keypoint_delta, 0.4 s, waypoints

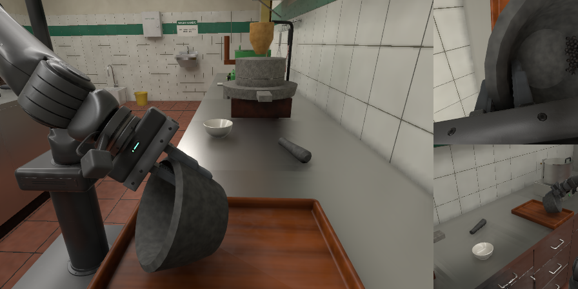R -30 197 338, 79 61 3, -58 77 -25, 17. Camera 1219, -1 37 93, 100 2 0

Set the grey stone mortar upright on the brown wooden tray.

R500513502487517495505492502
